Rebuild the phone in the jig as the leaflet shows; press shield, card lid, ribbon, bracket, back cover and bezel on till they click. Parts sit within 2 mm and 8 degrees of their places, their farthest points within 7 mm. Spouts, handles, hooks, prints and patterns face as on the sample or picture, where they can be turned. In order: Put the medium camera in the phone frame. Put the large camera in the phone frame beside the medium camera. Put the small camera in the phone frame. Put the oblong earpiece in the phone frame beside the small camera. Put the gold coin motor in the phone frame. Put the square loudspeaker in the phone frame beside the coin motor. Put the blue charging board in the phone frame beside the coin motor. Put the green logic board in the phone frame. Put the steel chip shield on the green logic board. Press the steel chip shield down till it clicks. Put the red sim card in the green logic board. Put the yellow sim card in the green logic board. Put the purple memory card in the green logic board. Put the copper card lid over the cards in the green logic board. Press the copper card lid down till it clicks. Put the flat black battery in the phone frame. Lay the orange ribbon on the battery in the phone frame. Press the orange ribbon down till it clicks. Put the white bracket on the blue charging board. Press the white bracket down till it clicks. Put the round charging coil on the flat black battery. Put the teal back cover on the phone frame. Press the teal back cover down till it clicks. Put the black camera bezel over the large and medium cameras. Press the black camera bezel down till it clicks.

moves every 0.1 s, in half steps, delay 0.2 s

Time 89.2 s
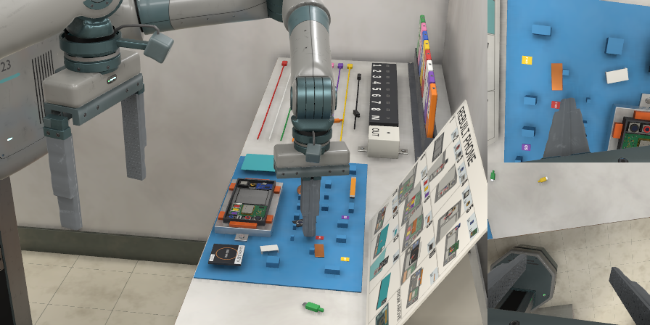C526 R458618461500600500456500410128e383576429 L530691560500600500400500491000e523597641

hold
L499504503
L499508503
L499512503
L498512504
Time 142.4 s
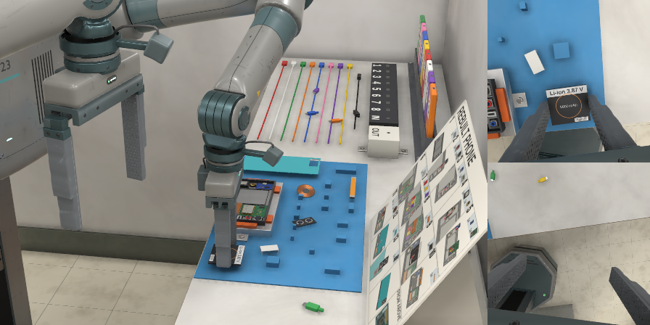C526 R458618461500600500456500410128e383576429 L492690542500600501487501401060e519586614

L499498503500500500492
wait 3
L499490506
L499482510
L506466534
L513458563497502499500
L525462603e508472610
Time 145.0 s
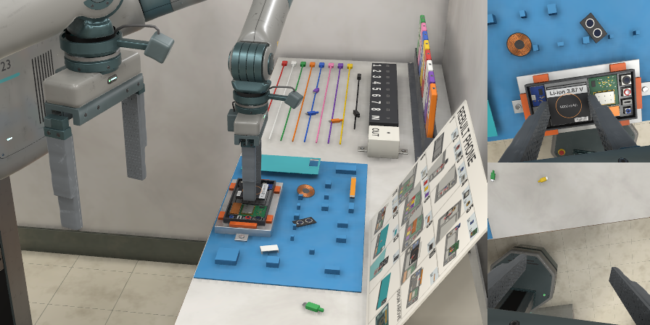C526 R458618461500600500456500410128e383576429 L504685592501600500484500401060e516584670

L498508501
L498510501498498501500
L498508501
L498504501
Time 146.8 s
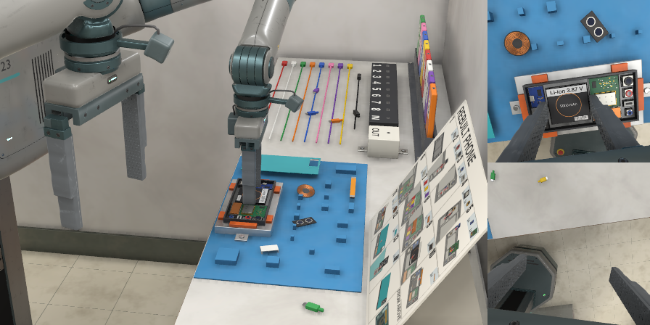C526 R458618461500600500456500410128e383576429 L505686593500600500484500401064e516585670

L604492530e489506534
L635496538e489508534
L654498545
L661498545
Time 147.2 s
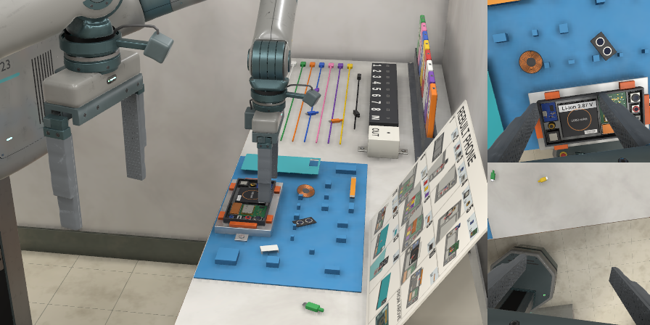C526 R458618461500600500456500410128e383576429 L518685596499600500484500401097e514586675

L662498546501502497500
L657500545
L631506538e510518486
L600514528
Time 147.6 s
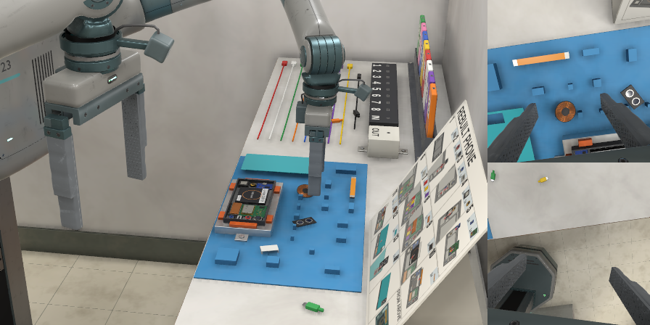C526 R458618461500600500456500410128e383576429 L543685603499600500484500401097e514589678

L559516516
L529514507
L509508503
hold
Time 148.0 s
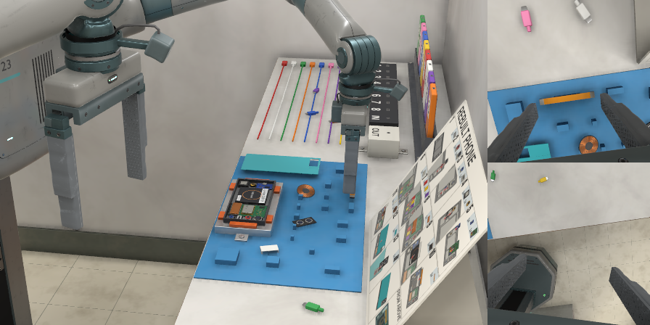C526 R458618461500600500456500410128e383576429 L556687606500600500483500401097e515591676

hold
hold
L498504501
L498510501
L498512501
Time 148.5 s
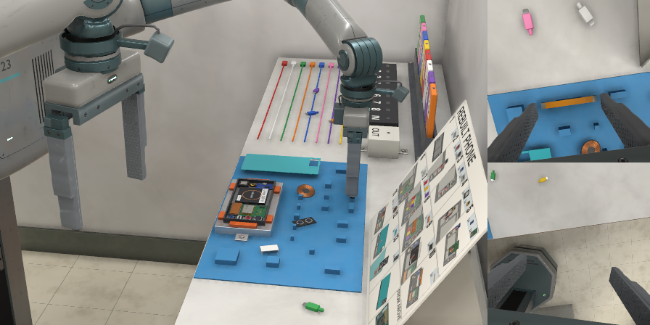C526 R458618461500600500456500410128e383576429 L556688606500600500483500401097e515592676

L498512501
L497510499
hold
L497504499
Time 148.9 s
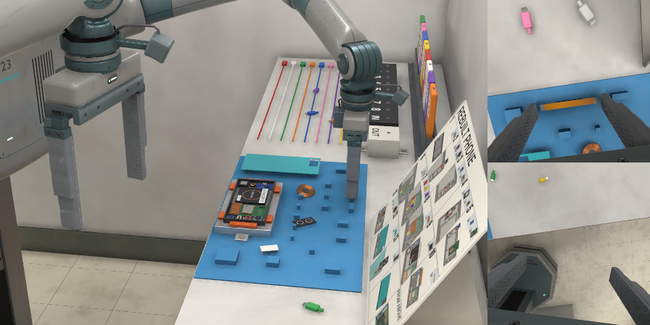C526 R458618461500600500456500410128e383576429 L556690606500600500483500401097e516593675

hold
L498500501500500500486
hold
hold
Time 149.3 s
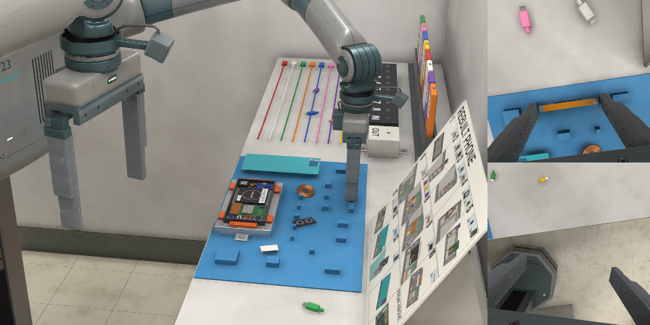C526 R458618461500600500456500410128e383576429 L556691606500600500483500401089e516593675

hold
L498498501500500500492
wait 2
L486490497
L468478492
L431462479
L393450465e490464507
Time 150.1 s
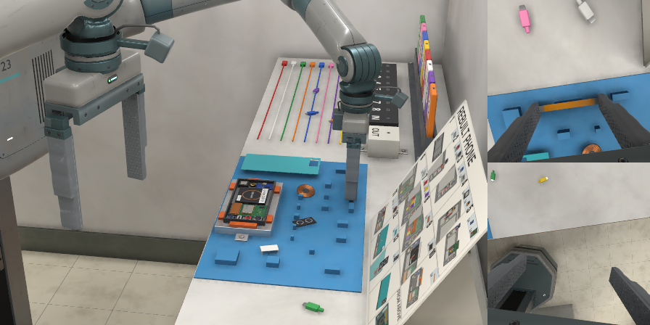C526 R458618461500600500456500410128e383576429 L555690606500600500483500401089e515593676

L360456455e492460498
L343470450e497464488
L334484449499500503500e503476476
L338492451e508478461
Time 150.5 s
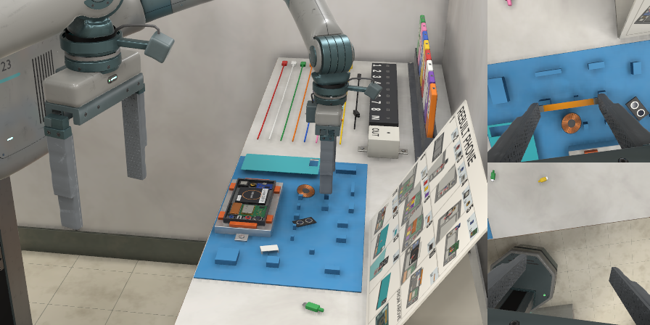C526 R458618461500600500456500410128e383576429 L537684600501600500483500401089e514587677

L363496459
L393498468
L433504482
L465508490
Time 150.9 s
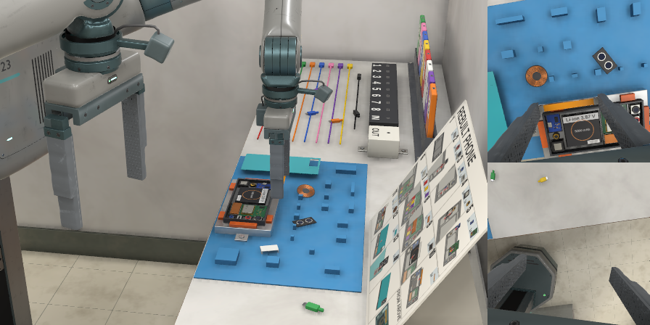C526 R458618461500600500456500410128e383576429 L514683593501600500483500401089e515583672

L486512497
L496510501
L498506501
hold
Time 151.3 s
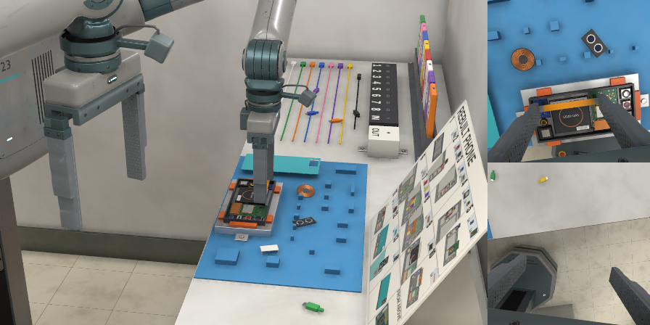C526 R458618461500600500456500410128e383576429 L510685591500600500483500401089e516584670

hold
hold
L498504501500500500509
L498510501
L498512501
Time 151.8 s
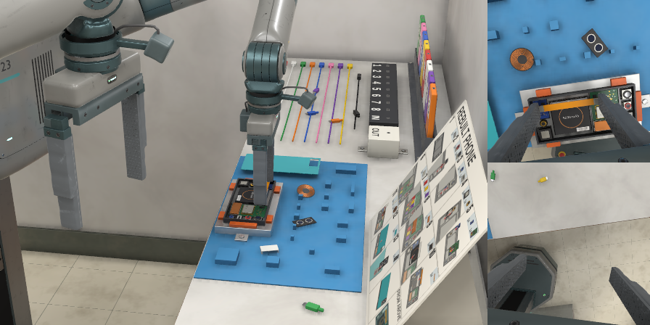C526 R458618461500600500456500410128e383576429 L510685591500600500483500401089e516584670

L498510501
L498506501
hold
hold
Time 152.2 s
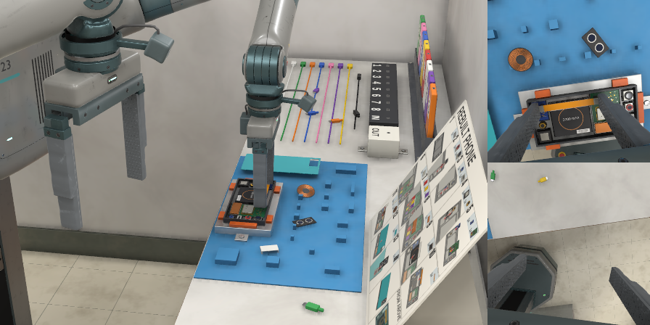C526 R458618461500600500456500410128e383576429 L510687591500600500483500401090e516585669

hold
L498498501500500500510
L498498501500500500503
hold
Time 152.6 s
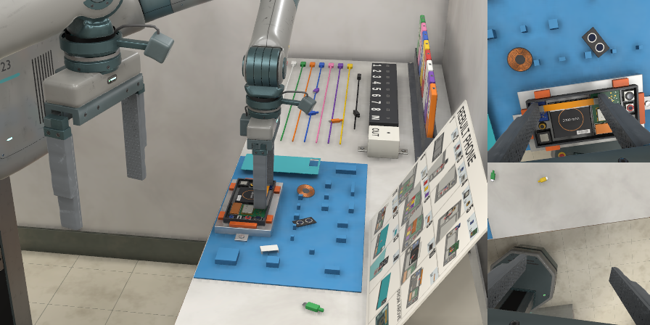C526 R458618461500600500456500410128e383576429 L510687591500600500483500401091e516586669

hold
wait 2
L498490501
L498484501
L498482501
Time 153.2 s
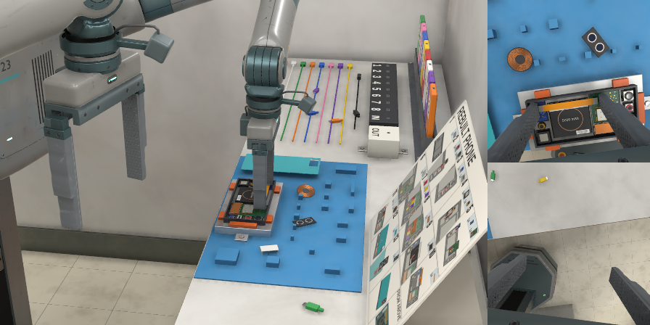C526 R458618461500600500456500410128e383576429 L510687591500600500483500401093e516585669

L499486503500500500460
L499492503500500500460
L501496502500500500460
L500500500500500500460
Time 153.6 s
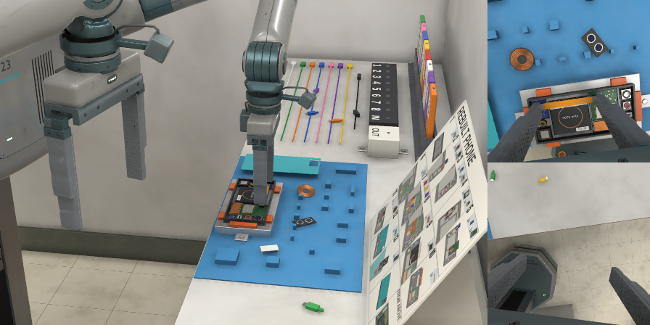C526 R458618461500600500456500410128e383576429 L510685591500600500483500401054e516584670

L500500500500500500460
L498500501500500500484
hold
L498504501
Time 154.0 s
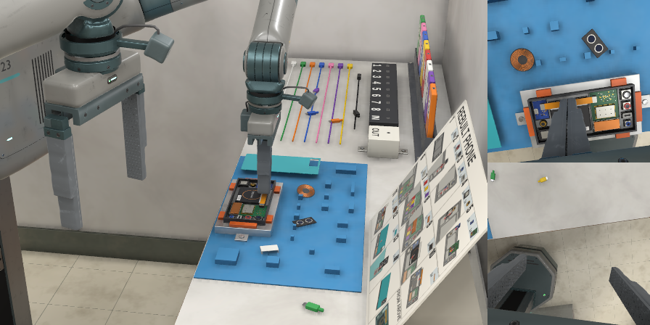C526 R458618461500600500456500410128e383576429 L510685591500600500483500401000e516584670

L498508501
L498512501
L498514501
L498514501
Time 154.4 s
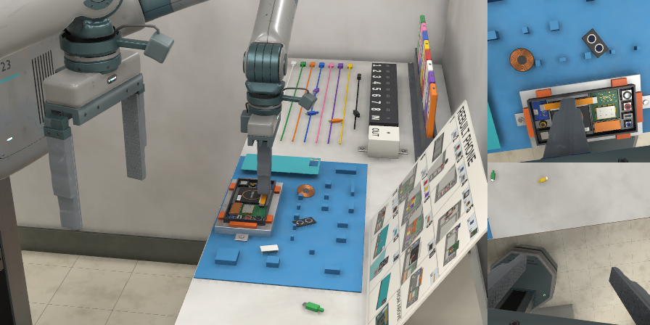C526 R458618461500600500456500410128e383576429 L510686591500600500483500401000e516585669

L498514501
L499518503
L499522503
L498522501500500500500
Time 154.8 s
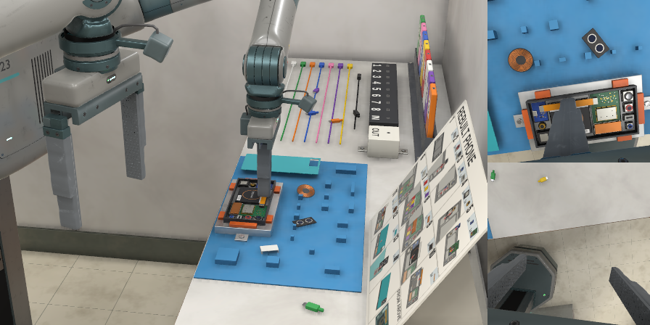C526 R457618461500600500456500410128e383576429 L510687591500600500483500401000e516586669

L498524501
hold
hold
hold
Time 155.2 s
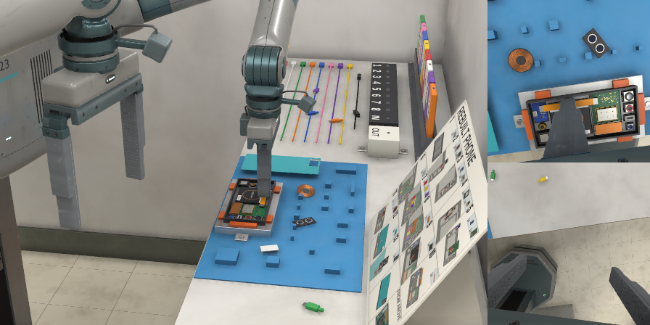C526 R457618461500600500456500410128e383576429 L510687591501600500483500401000e516586669

L498518504
L498510504
L498504504
L498498501e500496500
L497492499e499490496
L498488494500498500500
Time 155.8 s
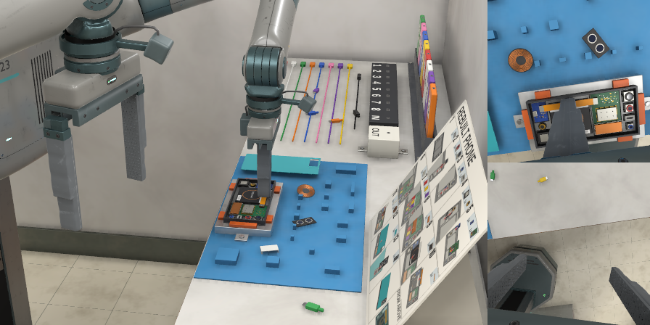C526 R458618461500600500456500410128e383576429 L510687591500600500483500401000e516586669

L499486465500492500500
L500488431500484500525
L503492388500476500500
L504496356500470500500e525494349
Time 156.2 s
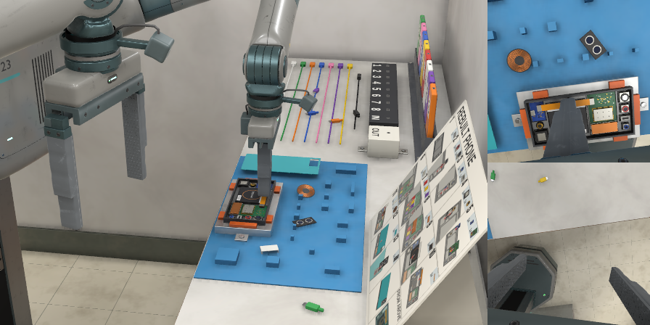C526 R458618461500600500456500410128e383576429 L510685587500600500487500401018e517584665

L503498337499466498500e520496334
L501504334499466498500e511502332
L499512360499472498500e506514360
L500520395497478499500e502520394
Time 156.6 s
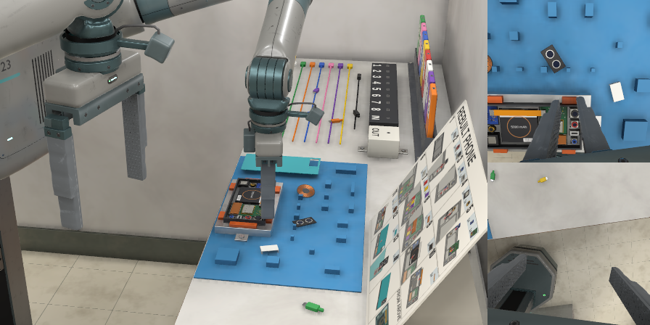C526 R458618461500600500456500410128e383576429 L511685564500600501504501400025e521583640

L500520438497486499500
L502516470
L499510491
L499506498
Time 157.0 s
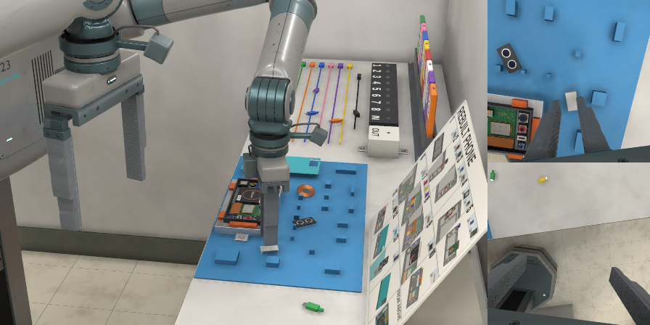C526 R458618461500600500456500410128e383576429 L512688550500600500514500401025e521585627

hold
hold
hold
L499504503
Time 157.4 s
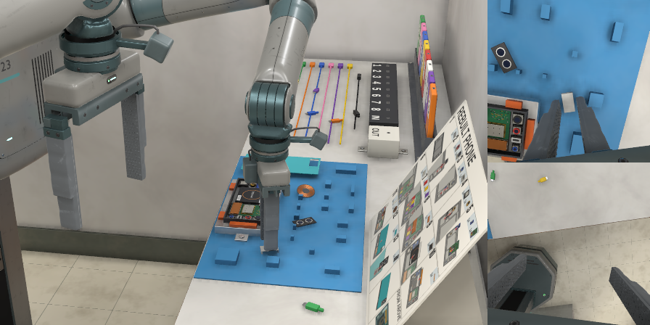C526 R458618461500600500456500410128e383576429 L511689549500600500514500401025e521586626

L499508503
L499512503
L499512503
L499510503
L499508503
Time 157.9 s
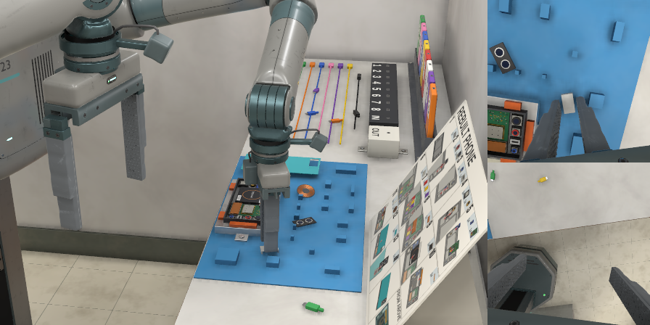C526 R458618461500600500456500410128e383576429 L512691550500600500514500401025e521587626

hold
hold
hold
L498498501500500500485
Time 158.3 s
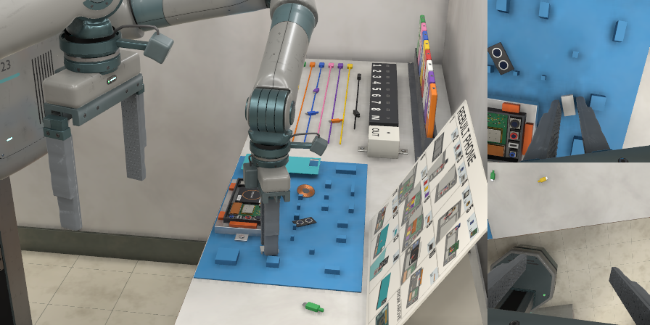C526 R458618461500600500456500410128e383576429 L512692550500600500514500401025e521588626

hold
hold
hold
L499498503500500500493
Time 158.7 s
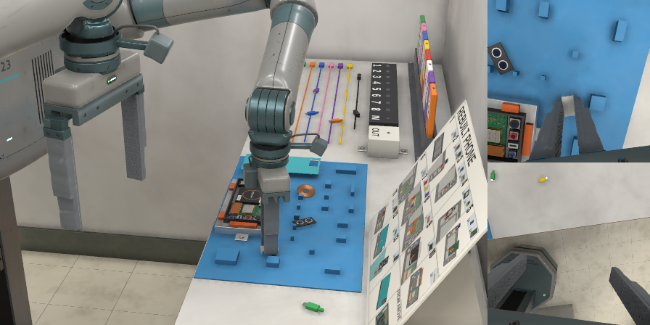C526 R458618461500600500456500410128e383576429 L512692550500600500514500401017e521588626

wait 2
L498490504
L498480511499502498500
L498462537499506498500
L498448570500510500500
L499446611500516500500e493466610
L497454641501522502500e489470644
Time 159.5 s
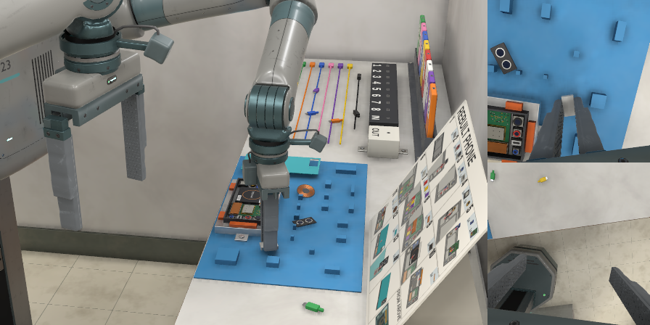C526 R458618461500600500456500410128e383576429 L512689552501600500512500401017e521585631

L497470663501526502500e483486660
L497484670501528502500e475500670
L495494671501528502500e466512671
L495498664503526501500e459518666
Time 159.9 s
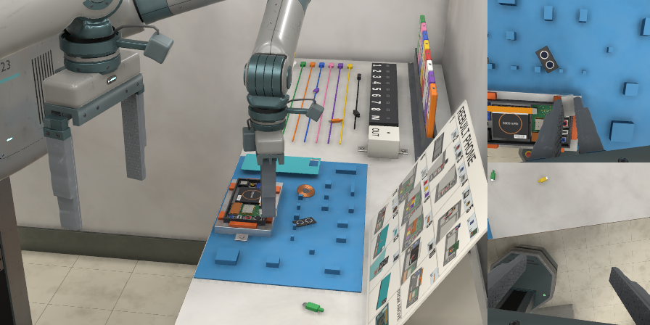C526 R458618461500600500456500410128e383576429 L511682573501600499501499400017e519581655

L496500636502522499500e459522637
L496502603502516499500e466530604
L497506562e480530564
L498510530e493532533
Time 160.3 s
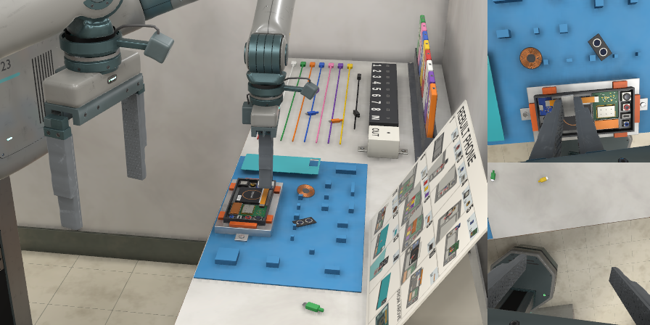C526 R458618461500600500456500410128e383576429 L511682598500600499487499401017e512584679

L499510513e500524512
L498510504
hold
L498502501
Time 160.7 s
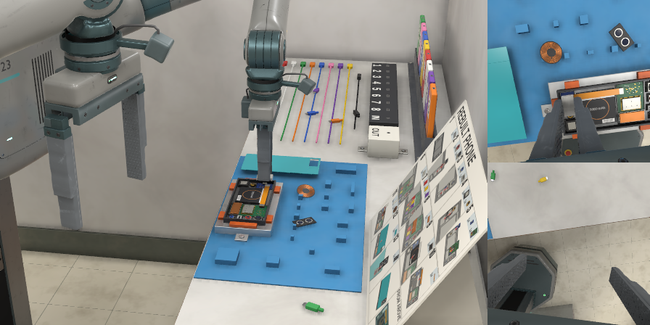C526 R458618461500600500456500410128e383576429 L511683603500600500484500401017e511588684

hold
hold
L498504501500502500509
L498508501
L498512501
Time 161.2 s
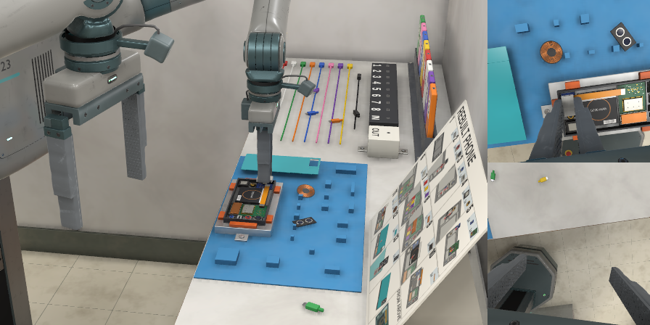C526 R458618461500600500456500410128e383576429 L511684603501600500484500401017e511589684

L498512501
hold
L499506498
hold
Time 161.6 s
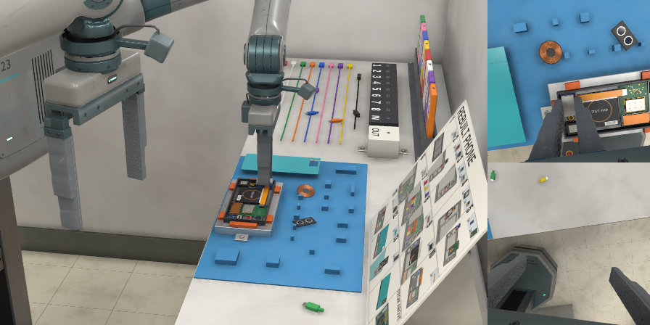C526 R458618461500600500456500410128e383576429 L511686603500600500483500401018e511590683

hold
L498500501
hold
hold
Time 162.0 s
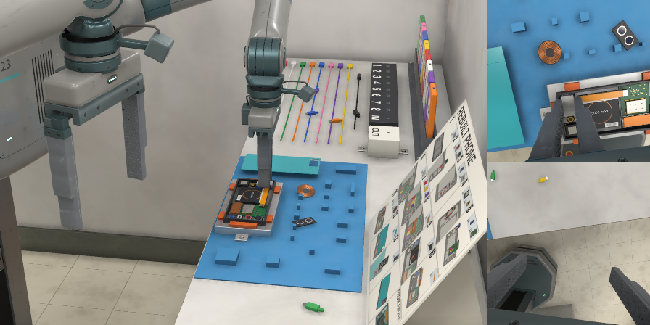C526 R458618461500600500456500410128e383576429 L511686603501600500483500401018e512590683

L498498501500500500510
L498498501500500500503
hold
hold
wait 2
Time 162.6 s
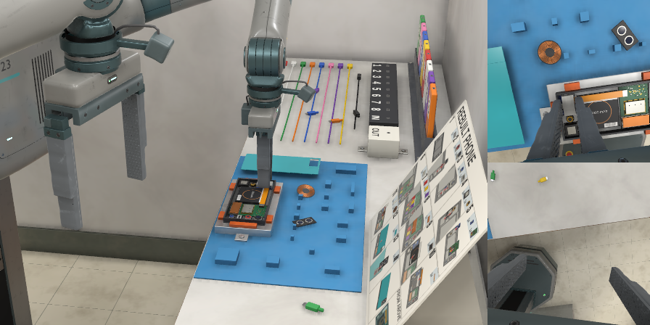C526 R458618461500600500456500410128e383576429 L511686603500600500483500401021e512590683

L498492501
L498488501
L498486501
L498488501500500500479
hold
L498498501
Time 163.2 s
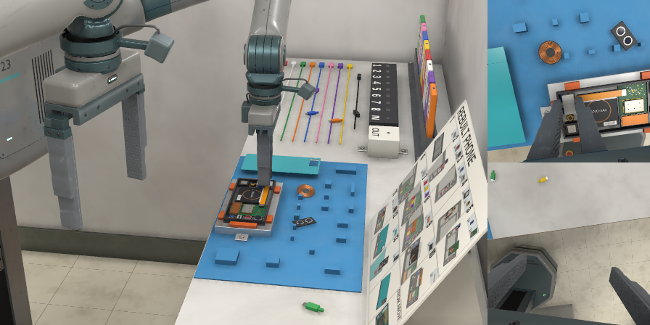C526 R458618461500600500456500410128e383576429 L511685603501600500483500401009e511589684

L498504501
L498508501
L498512501
L498514501
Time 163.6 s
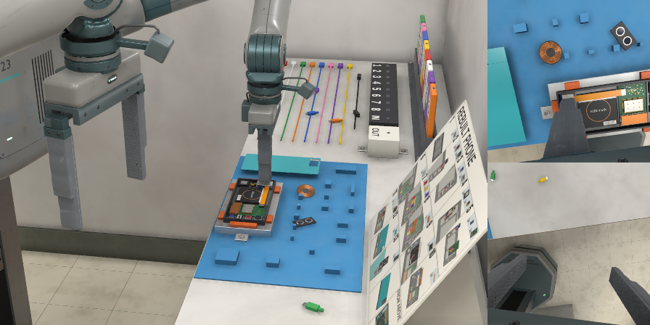C526 R458618461500600500456500410128e383576429 L511685603500600500483500401000e511590683

L498514501
L498514501
L498520501
L498524501
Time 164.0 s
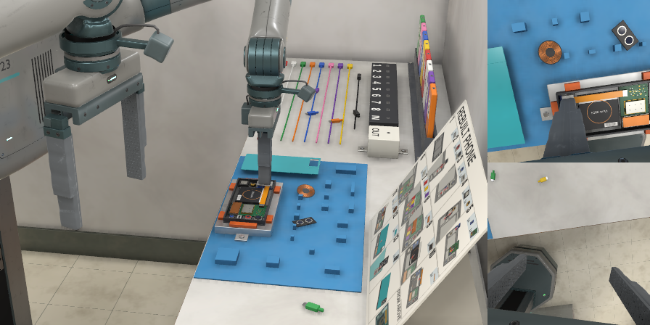C526 R458618461500600500456500410128e383576429 L511686603501600500483500401000e512590683

L498526501
L498528501
hold
hold
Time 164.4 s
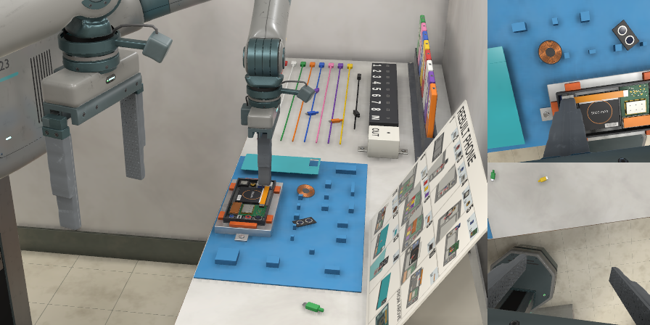C526 R457618461500600500456500410128e383576429 L511687603501600500483500401000e512591683

hold
L498518501
L498512501
L498504501
L498498501498500501500
L503492501499504503500
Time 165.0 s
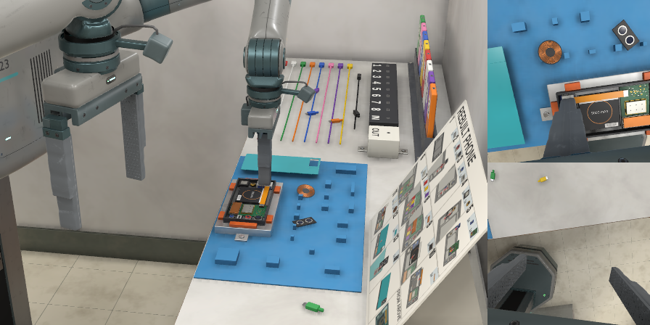C526 R458618461500600500456500410128e383576429 L511687603500600501483501401000e512591683

L507488500501512504500
L521484503503532508500e502488489
L534484504506552513540
L548488507511572517540
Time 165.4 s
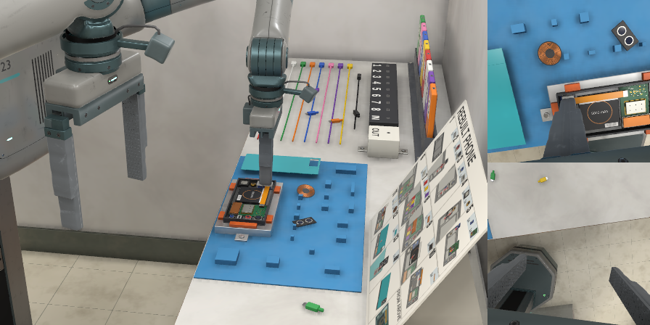C526 R458618461500600500456500410128e383576429 L512686603498600501480500402000e512590683

L557492506515582519536
L561496505518590520500
L561498505519592518500e529498421
L559504506522590515500e529498416
